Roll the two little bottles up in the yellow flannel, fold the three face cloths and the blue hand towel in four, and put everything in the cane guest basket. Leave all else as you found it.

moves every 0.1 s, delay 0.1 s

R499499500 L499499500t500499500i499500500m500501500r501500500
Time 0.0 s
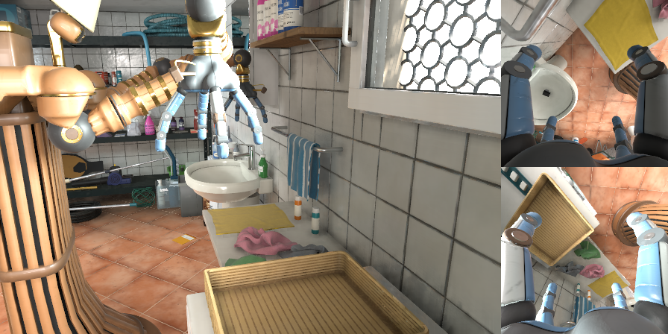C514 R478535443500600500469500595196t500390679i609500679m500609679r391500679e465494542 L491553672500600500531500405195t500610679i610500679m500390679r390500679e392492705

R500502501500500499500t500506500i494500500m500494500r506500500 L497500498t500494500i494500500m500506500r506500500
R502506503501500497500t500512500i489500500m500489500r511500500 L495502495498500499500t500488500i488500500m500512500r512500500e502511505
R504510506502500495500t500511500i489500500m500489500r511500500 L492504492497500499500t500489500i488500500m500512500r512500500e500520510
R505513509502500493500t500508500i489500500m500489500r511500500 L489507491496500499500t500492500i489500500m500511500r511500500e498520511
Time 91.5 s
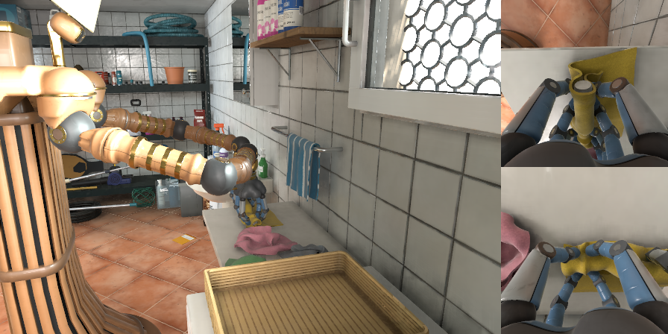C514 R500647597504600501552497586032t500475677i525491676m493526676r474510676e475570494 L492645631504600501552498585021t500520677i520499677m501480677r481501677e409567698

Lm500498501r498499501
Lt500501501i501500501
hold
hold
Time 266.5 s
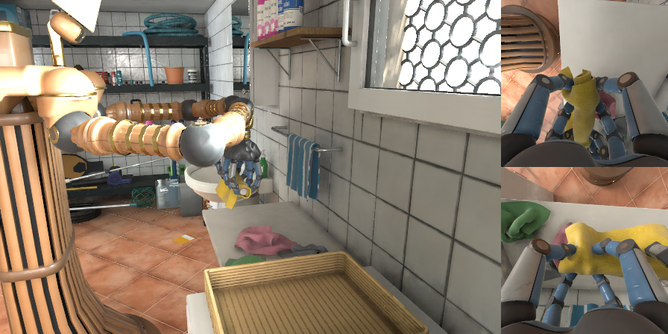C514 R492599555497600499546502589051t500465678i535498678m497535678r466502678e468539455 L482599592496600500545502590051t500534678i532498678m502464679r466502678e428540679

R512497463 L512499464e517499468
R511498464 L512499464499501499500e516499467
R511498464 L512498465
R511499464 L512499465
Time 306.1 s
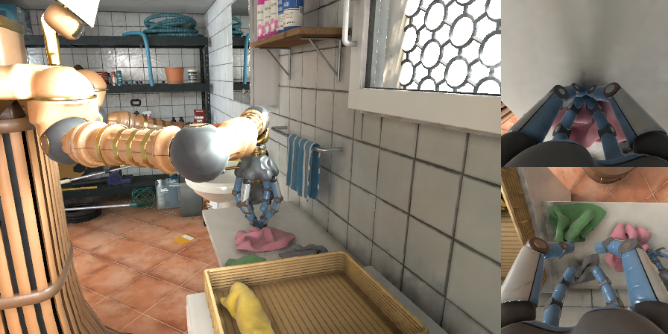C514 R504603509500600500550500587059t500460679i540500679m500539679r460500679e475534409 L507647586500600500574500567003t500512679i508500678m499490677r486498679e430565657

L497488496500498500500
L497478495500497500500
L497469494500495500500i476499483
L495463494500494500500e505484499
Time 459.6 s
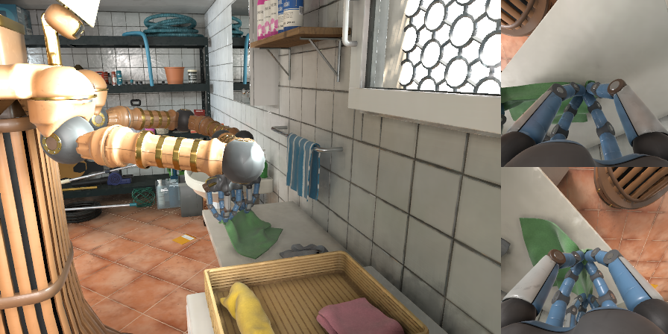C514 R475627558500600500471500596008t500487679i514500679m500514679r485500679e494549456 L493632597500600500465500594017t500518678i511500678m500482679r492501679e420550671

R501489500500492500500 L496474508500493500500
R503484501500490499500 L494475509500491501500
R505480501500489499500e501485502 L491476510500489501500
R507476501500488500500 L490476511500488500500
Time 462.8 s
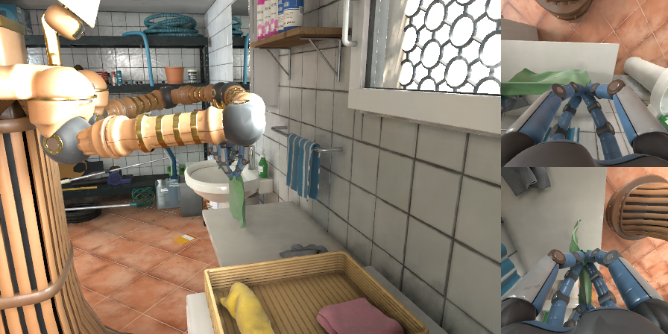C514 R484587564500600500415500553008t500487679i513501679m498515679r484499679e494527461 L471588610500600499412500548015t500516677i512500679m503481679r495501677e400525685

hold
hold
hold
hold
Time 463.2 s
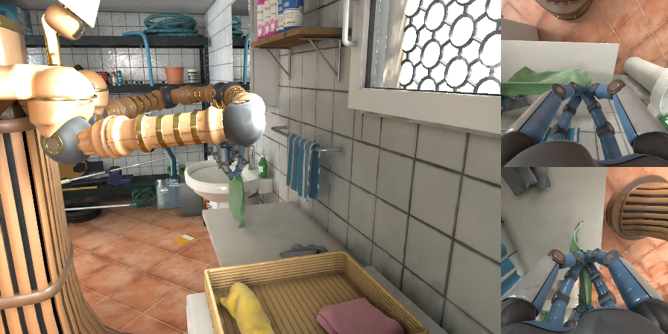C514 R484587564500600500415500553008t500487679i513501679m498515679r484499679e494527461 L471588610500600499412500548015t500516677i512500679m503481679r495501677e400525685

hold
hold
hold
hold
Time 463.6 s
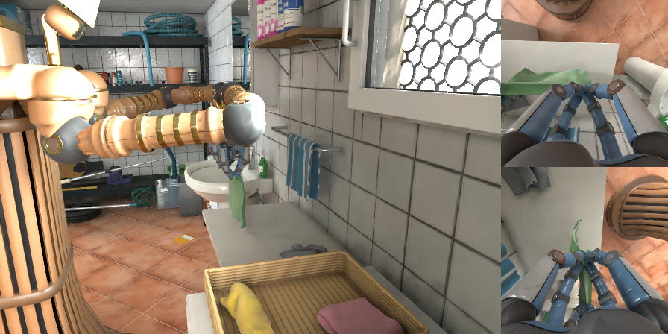C514 R484587564500600500415500553008t500487679i513501679m498515679r484499679e494527461 L471588610500600499412500548015t500516677i512499679m503481679r495501677e400525685

hold
hold
hold
R500501497 L499500500
R498505497e500500501 L498504499
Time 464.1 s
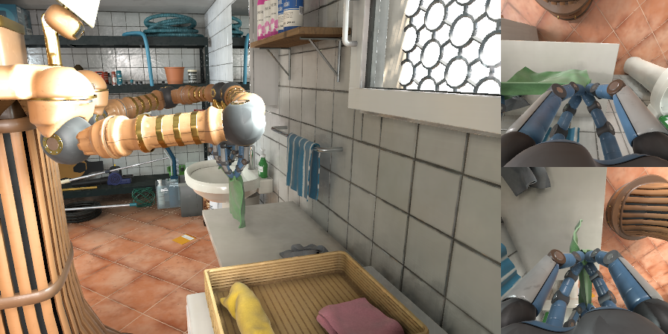C514 R484587564500600500415500553008t500487679i513501679m498515679r484499679e494527461 L471588610500600499412500548015t500516677i512499679m503481679r495501677e400525685

R497510498 L497510498
R497515499 L497515498
R497519499 L498519498
R500521500500500499500 L500520499501500499500
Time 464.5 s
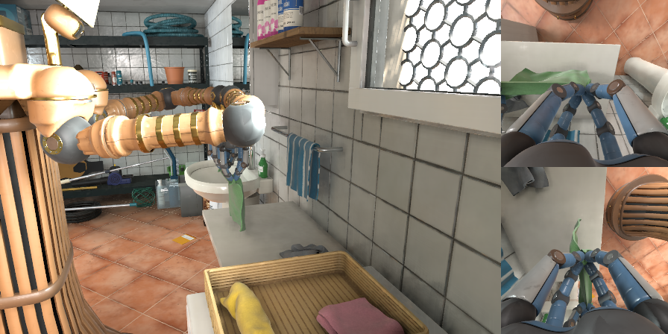C514 R483592564500600500415500553008t500487679i513501679m498515679r484499679e494530461 L471593609500600500412500548015t500516677i512500679m503481679r495501677e400529685

R504520500500500498500 L504519500
R511518502501501497500e500507501 L511518502501501498500
R518517504501501497500 L519516504501501497500e508507496
R522515504501500497500 L522515505501500497500
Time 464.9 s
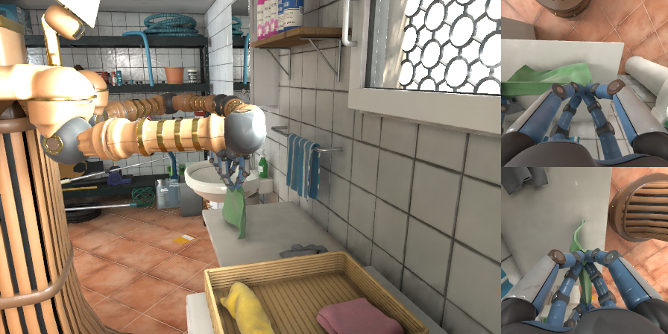C514 R485599565502600500415501553008t500487679i513501679m498515679r484499679e495533461 L473600609502600501413501549015t500516677i512500679m502481679r495501677e401533685

R522514504501500497500 L522514506501500497500
R521515504501500497500 L521516505501500496500
R520514505501500496500 L520514505501500496500
R520514504501501495500 L519513505501500496500
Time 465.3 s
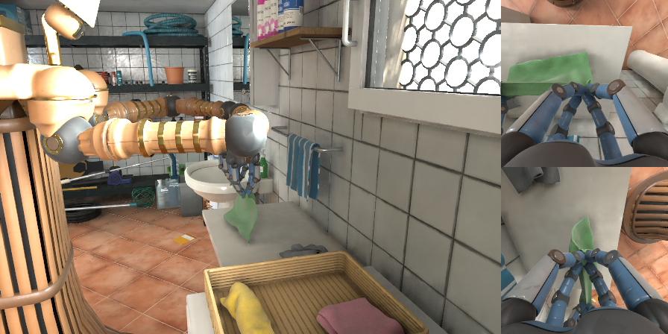C514 R497607568506600502415504553008t500487679i513501679m498515679r484499679e495536463 L484608612506600502413505549015t500516677i512500679m502481679r495501677e405537683

R520514504501501496500 L520513505502500496500
R520514504501500496500e501507503 L520513505502500496500e508506495
R521514504502500496500e501503503 L520513505501500496500e507506495
R521512504502501496500e501507504 L521512506501500496500e506508496
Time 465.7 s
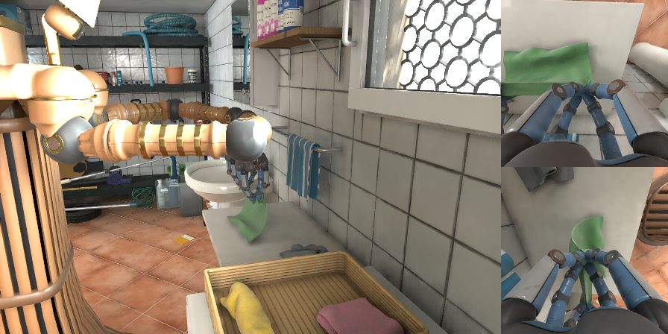C514 R506613570511599503415508553008t500487679i513501679m498514679r484499679e495538464 L494613615511599503413508549015t500516677i512500679m502481679r495501677e408540681

R520512504501501496500e501510506 L521513506501500496500e508509494
R521512505501500496500 L521512505502500496500
R521511505501500496500 L521510505502500496500
R518511503501500496500 L518510505501501496500
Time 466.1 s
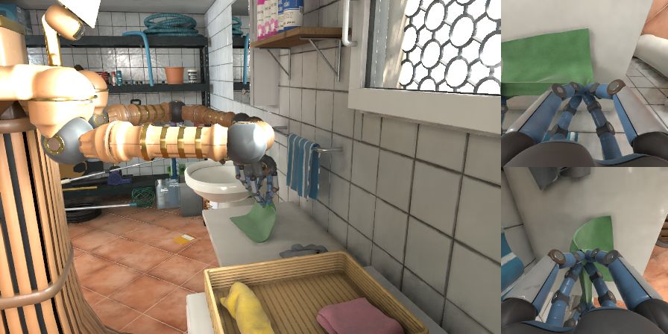C514 R514617573515599504416510553008t500487679i513501679m498514679r484499679e495541466 L502618617515599504413511549015t500516677i512500679m502481679r495501677e410542680

R515508502501500496500 L515508504501501497500
R511505502 L510506503501500497500
R507504501501501498500 L507503501m498519489
R504502500 L503501501
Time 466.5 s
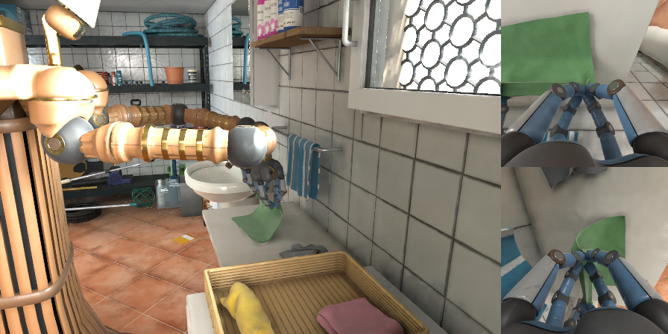C514 R522621575519598505416513553008t500487679i513501679m498514679r484499679e495543468 L509622619519598505414514549015t500516677i512500679m502481679r495501677e412545678

hold
hold
hold
hold
hold
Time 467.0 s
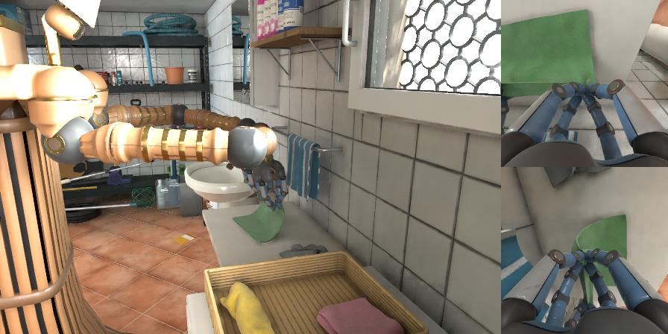C514 R522622575520598506417514554008t500487679i513501679m498514679r484499679e495544468 L510622619520598505414515549015t500516677i512500679m502481679r495501677e412545678

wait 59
R498499497500499500500 L496499498500499500500
R497500496500498500500 L492500495500498500500
R496501496500497500500 L488500493500497500500e500499500
R495502495500496500500 L485501491500496500500
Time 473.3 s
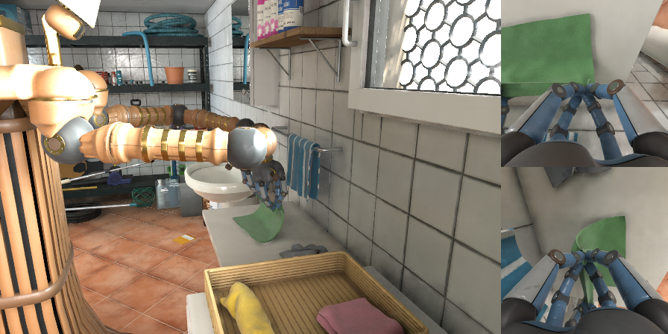C514 R522622574520598506416514552008t500487679i513501679m498514679r484499679e495544467 L508623618520598506413515547015t500516677i512500679m502481679r495501677e412545678

R494503493500495499500 L483503490500495500500
R494504493500495499500 L483505489500495500500
R494507493500495500500 L484508489500496500500
R494510493500496500500 L485511490500496500500
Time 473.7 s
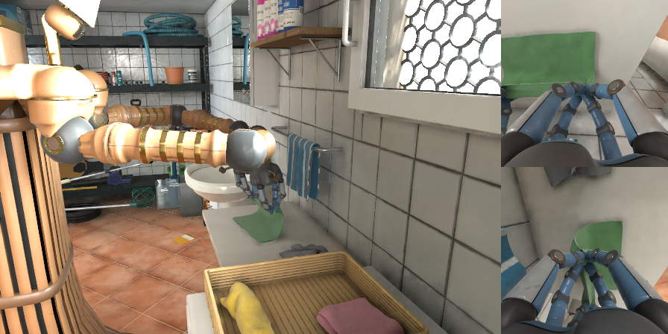C514 R519624572519598508412514545008t500487679i513501679m498514679r484499679e495545463 L500625614520598507410515541015t500516677i512500679m502481679r495501677e410547679

R495514493500497500500e499507495 L486514490501496500500
R494516493499497500500e499506495 L487515491500496500500
R494517494499496500500e499509498 L489516492500497501500
R495517495500497501500e499511499 L489517493500497501500
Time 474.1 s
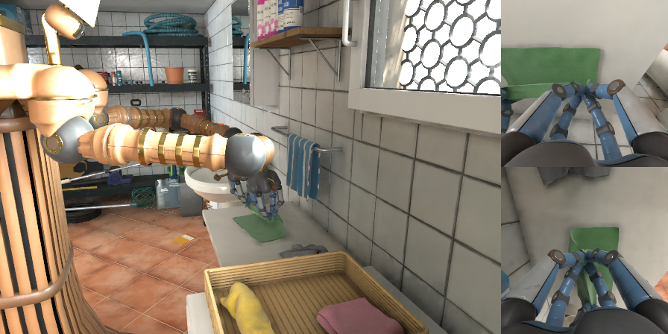C514 R517631569519598508409514540008t500487679i513501679m498514679r484499679e494548460 L495632610519598508408515535015t500516677i512500679m502481679r495501677e410551679

R497517496500497501500 L490517493500497501500
R497517497499497501500 L490517494499497502500e502510497
R497516497499498501500 L492516495499498502500e502508497
R497514497499499501500 L494513496500498501500
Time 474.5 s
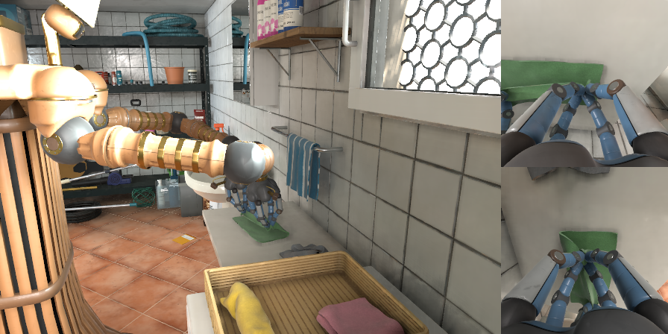C514 R515639568517598508408513536008t500487679i513501679m497514679r484498679e494552460 L491640607516598508406513531015t500516677i512500679m502481679r495501677e410555678

R498509498500499501500 L495510497500499501500
R499506499 L496506498
R500503499500499500500 L498503499
R499500499 L499500500500499500500
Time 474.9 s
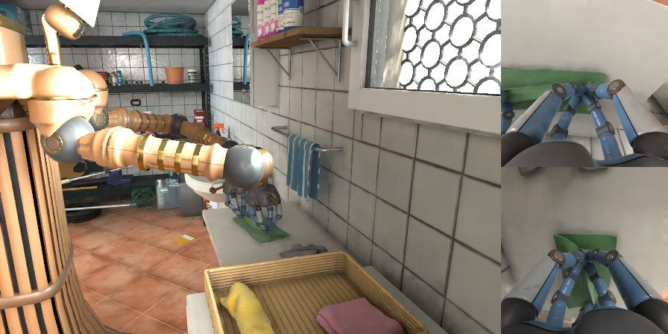C514 R515643568515598508407512535008t500487679i513501679m497514679r484498679e494554460 L490643606515598508406512530015t500516677i512500679m502481679r495501677e410557677

hold
hold
R499499498t500520487m503470480 L499498499t500491495r514499491
R498499498t500511491i482499487m503481486r520502486 L498498499t500497497i491500493m497511493r504499495
R497498497t500494497i503499496m503502495r500502495 L498498499t500508500i508500498m497497497r486499500
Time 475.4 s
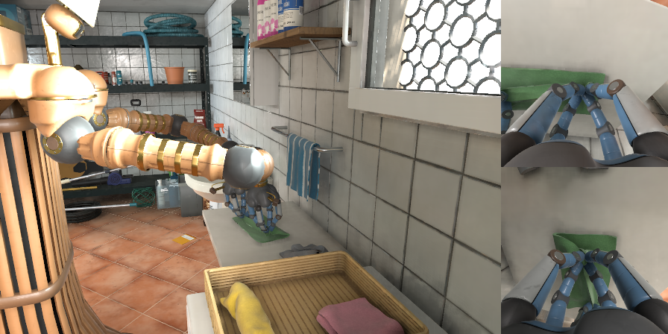C514 R515643568515598508407512535008t500487679i513501679m497514679r484498679e493554460 L490643607515598508405512530015t500516677i512500679m503481679r495501677e410558677

R496498497t500482500i518499500m502516499r485502499 L498498499t500516501i520500500m498487499r474499502
R496498498t500480501i520499501m503519501r482502501 L497497499t500516502i522500502m498486501r472499503
R496499498t500485502i518499503m501518503r483501503 L497497498t500509501m500488502r482499502
R496499498t500495500i507500501m500508501r493500501 Lt500503501i507500501m500495501r493500501
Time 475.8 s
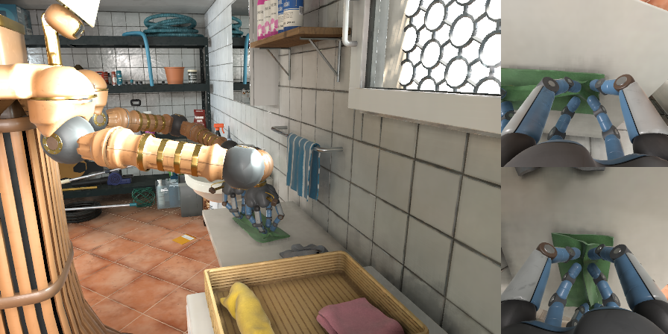C514 R513642567516598508407512535041t500469678i529500678m500529678r470500678e493554459 L489643606515598508405512530042t500532678i529500678m500470678r471500678e410557678

R496499498m500501500 L498499498i502500501
Rt500501500m500499500r501500500
Ri499500500 Li499500500
hold
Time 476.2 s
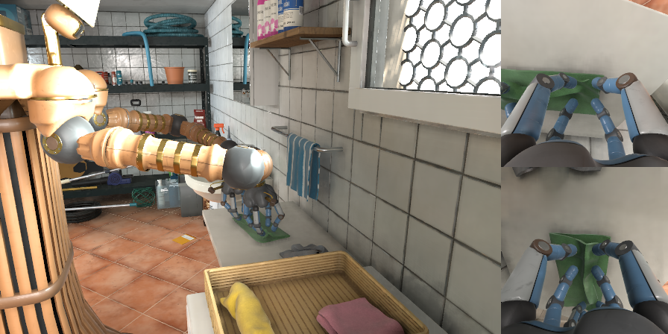C514 R512642567515598508407512535047t500467678i533500679m500533679r467500679e493554458 L489643606515598508405512530047t500533679i533500679m500467679r467500679e410558678

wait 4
L500499498
hold
hold
hold
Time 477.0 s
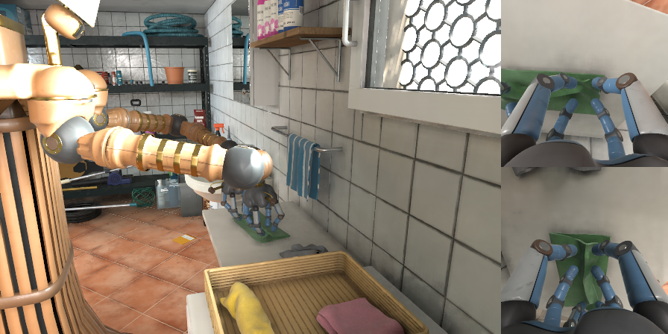C514 R512642567515598508407512535047t500467678i533500679m500533679r467500679e493554458 L489643606515598508405512530047t500533679i533500679m500467679r467500679e410558677

R499496499 L498496499
R498492499 L497492499
R497488498 L496488499
R496485498 L496485498
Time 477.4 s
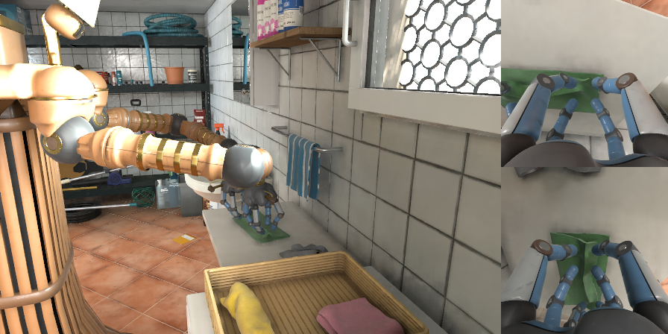C514 R512640566515598508407512535047t500467678i533500679m500533679r467500679e493553458 L488640605515598508405512530047t500533679i533500679m500467679r467500679e410557678

R495483498 L498483498e502489501
R494482497e501490499 L500482499
R492482496e501488498 L500482500
R491483495 L500483500
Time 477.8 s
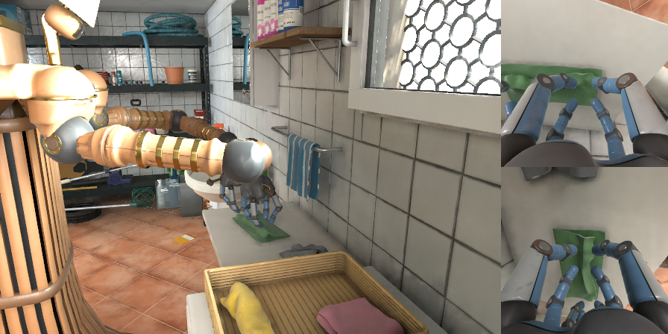C514 R510633565516598508407512535047t500467678i533500679m500533679r467500679e494550457 L488633605516598508405512530047t500533679i533500679m500467679r467500679e410552678

R491485495 L501485500
R492488496 L502487500
R493491497 L501491500
R495494497 L500494500
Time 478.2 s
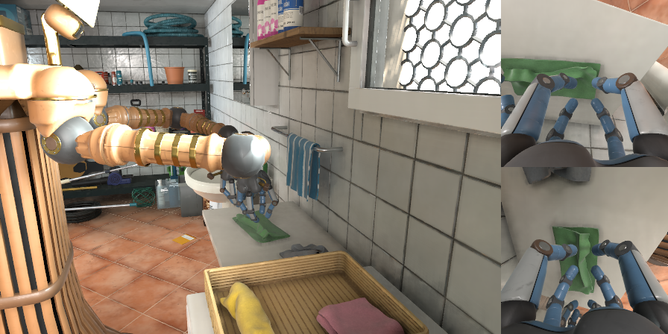C514 R506627564516598508407512535047t500467678i533500679m500533679r467500679e494545454 L489627605515598508405512530047t500533679i533500679m500467679r467500679e410549679

L500497500
hold
R499499500
L499499500
R498499499t500497500i504500500m500503500r496500500 Lt500501500i501500500r499500500
R492499497500501498500t500492500i508500500m500508500r492500500 L501499498499501501500
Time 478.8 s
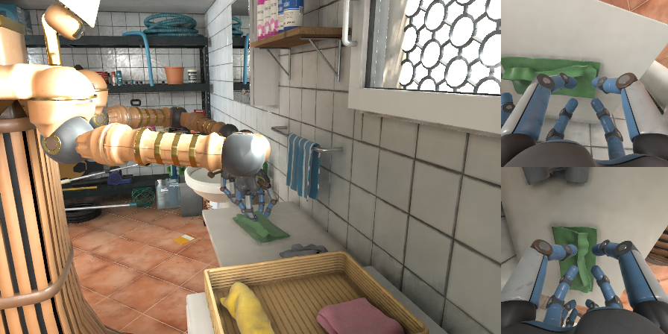C514 R506626563515598508407512535047t500467678i533500679m500533679r467500679e494545454 L489626606515598508405512530047t500533679i533500679m500467679r467500679e410549679

R486499495501501496500m500507500 L504499496499501502500
R479499493502501494500 L507500495499501503500
R473500491503502493500 L509501493498501504500
R468501490503502492500e499499494 L511501492497501505500
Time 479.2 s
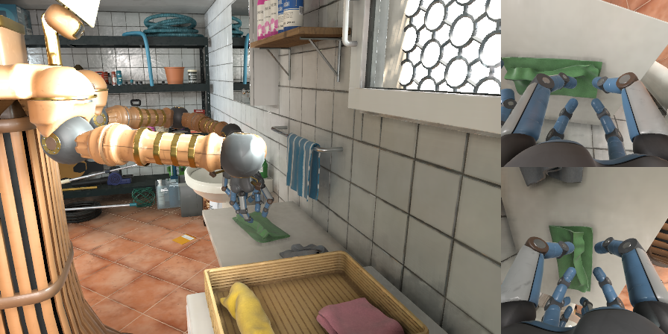C514 R499626561522597510409517537062t500459678i540500679m500540679r460500679e493545451 L491627604512599506405509531048t500534679i534500679m500467679r466500679e414549676

R466500490503502491500 L513502491497501506500
R466500491503502490500 L514503490497502506500
R466501492503502490500 L514503490497502505500
R466503493503502490500 L516504490498501503500e517503484
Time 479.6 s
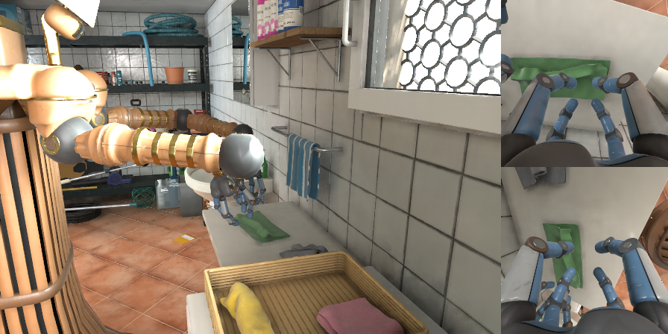C514 R487626558535593514413527540062t500459678i541500679m500541679r459500679e493545450 L496628601504600502405503533048t500534679i534500679m500467679r466500679e419551672

R465505496504503489500 L517505488499500502500e519500482
R462509499504503488500 L519507486
R460513503504503488500 L521508485
R462516507503503488500 L521510486
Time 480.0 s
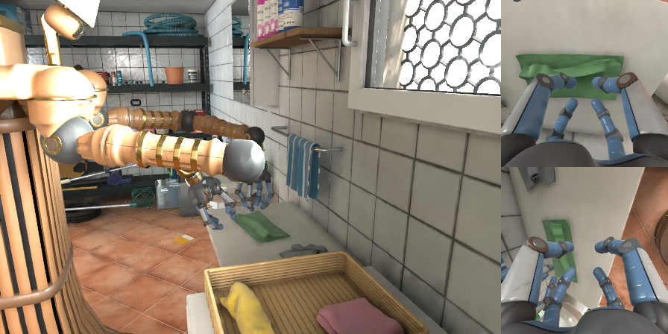C514 R470629556552583518421540547062t500459678i541500679m500541679r459500679e494554465 L505631595499600500406499533048t500534679i534500679m500467679r466500679e429552662

R465519509503503488500 L519511487
R471520512504502488500 L514511490
R478520514504502488500 L509511493
R488521515503503489500 L504511496
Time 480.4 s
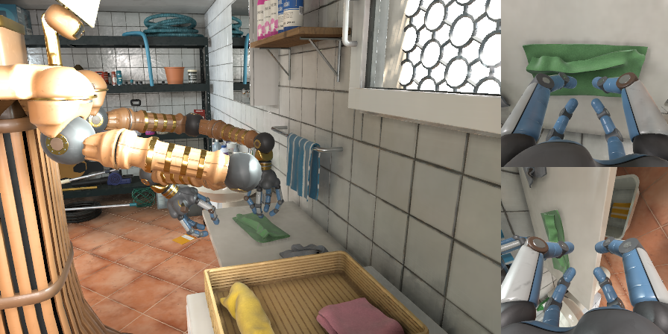C514 R457637561567571521431550552062t500459678i541500679m500541679r459500679e490568489 L513636590499600500406499533048t500534679i534500679m500467679r466500679e434556656

R498522516502502491500 L500511498
R505521516502501493500 L499510500
R508519515502501495500 L499508499e501502498
R509514511502501497500 L500506499
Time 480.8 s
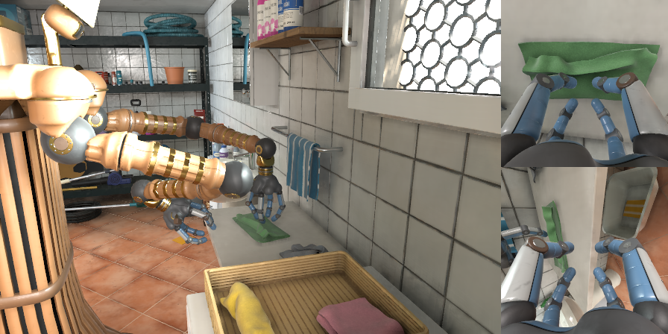C514 R457646568576561521440556556062t500459678i541500679m500541679r459500679e486575500 L514641589499600500406500533048t500534679i534500679m500467679r466500679e434558655

R507509507501500498500 L499503499
R503504503 L499501499
R500501501
hold
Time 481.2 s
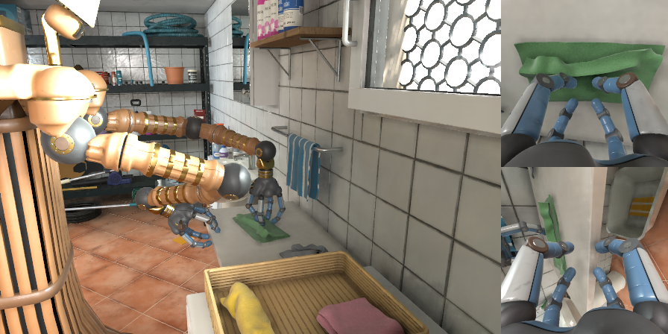C514 R459650571578559521441557557062t500459678i541500679m500541679r459500679e485576501 L514643589500600500406500533048t500534679i534500679m500467679r466500679e434558655

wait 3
Ri499499500 L499500499
L499501499
L499503499
L499504500
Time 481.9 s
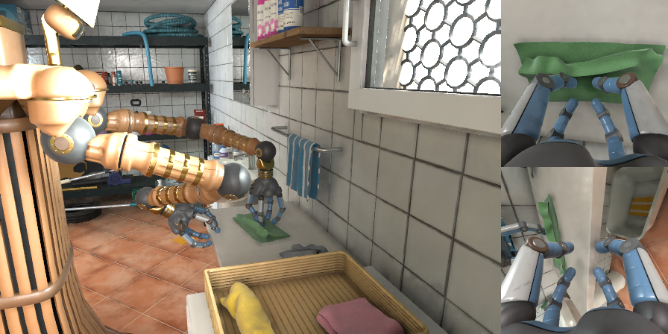C514 R459650571578559521441557557062t500459678i541500679m500541679r459500679e485576501 L514643589500600500406500533048t500534679i534500679m500467679r466500679e434559654

L499504500
L499504499
L499504499
L499504499
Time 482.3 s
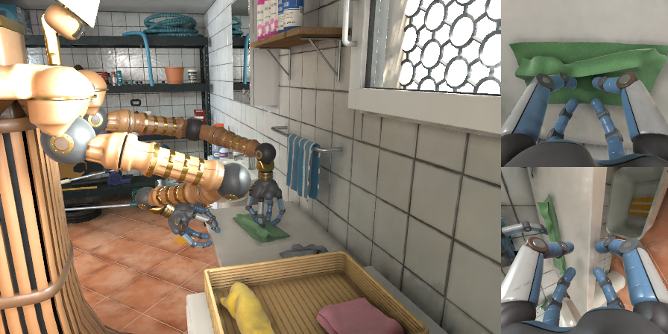C514 R459650571578559521441557557062t500459678i541500679m500541679r459500679e485576501 L514646589500600500406500533048t500534679i534500679m500467679r466500679e434560654

Ri499498500 L499503499
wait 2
Lm500499500
Ri498498500
Lm500499501
Lt500499499i501500500
Lm500499501
Lr500499501
L499502499500498500500
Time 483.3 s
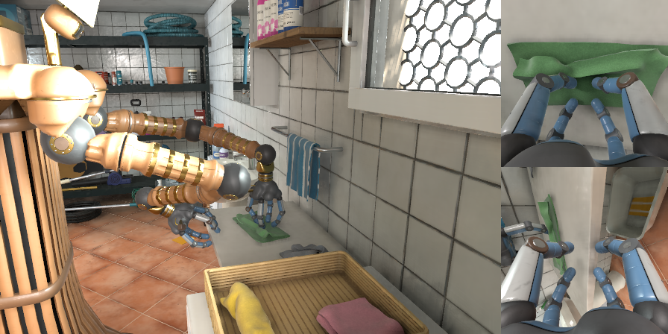C514 R459650571578559521441557557062t500459678i541500679m500541679r459500679e485576501 L514646589500600500406500533047t500533678i534500678m500467679r466500679e434560654

L498502499500495500500t500500501i501500501
L497501499500492500500t500501501m500498501
L496501499500490500500
L495502499500488500500
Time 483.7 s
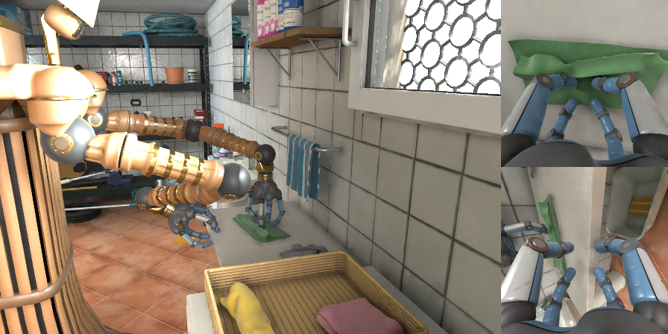C514 R459650571578559521441557557062t500459678i541500679m500541679r459500679e485576501 L514646589500600500404500527047t500533679i533500679m501466679r467499679e433561654

L495502500501486500500r499501500e499502500
L495502500501486500500m499499500e500500500
L495502499500486500500t500502501i502499501
L494501499500486500500r499501500
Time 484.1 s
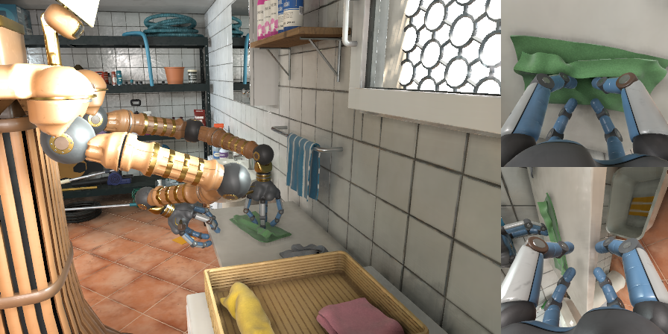C514 R459650571578559521441557557062t500459678i541500679m500541679r459500679e485576501 L512646589500600500400500505047t500533679i533500679m501466679r467499679e432561656

Ri499498499 L494501500500486500500m498500500
L495502500500486501500r498502500
L495502500500486501500
L495502499500486500500
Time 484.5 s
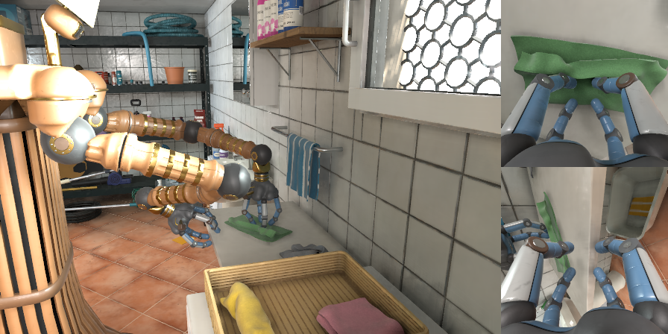C514 R459650571578559521441557557062t500459678i541500679m500541679r459500679e485576501 L510646589500600500401500484048t500533679i533500679m500466679r466500679e431563657

L494502499500486500500e499503500
L494501499500486500500
L495501500500486500500t500502501
L495502500501486500500t500502500i502500500r499500501
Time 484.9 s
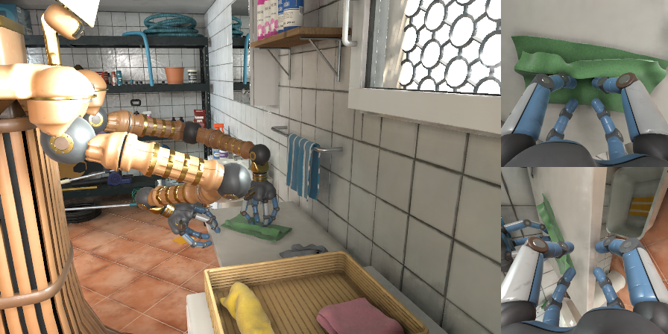C514 R459650571578559521441557557062t500459678i541500678m500541679r459500679e485576501 L508646589500600500407500464048t500533679i534500679m499466679r466500678e430564658

Ri498498500 L495502499501486500500
L494501499500486501500m500500501
L494501500500486501500t500502501e499503500
L495502500500486500500t500502501i501501501e500501500
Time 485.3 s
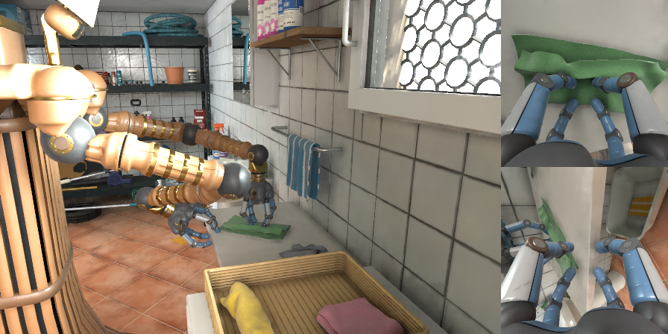C514 R459650571578559521441557557062t500459678i541500679m500541679r459500679e485576501 L506646589500600500417500445048t500534678i534500679m500467679r466500679e429566658

L495501499500486500500m500499500e499504500
L494501500500486500500
L495502500500486500500r499501501
L495502499500486500500
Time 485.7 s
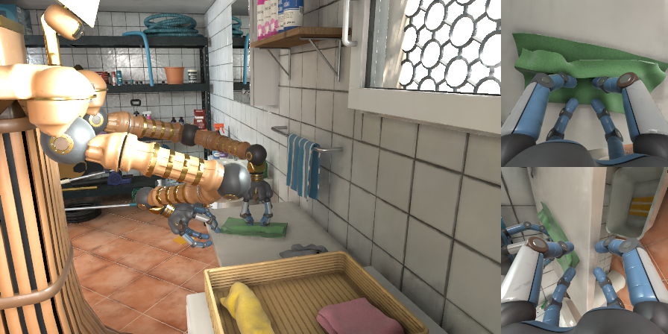C514 R459650571578559521441557557062t500459678i541500679m500541679r459500679e485576501 L505646590500600500430500429047t500534679i535501679m500467679r466500679e427567660

L495502499501486501500i500499501m499498501
L495502499501488501500
L495502499500490500500i500498500r499501500e499502500
L496502500500492500500t500501501m499498500
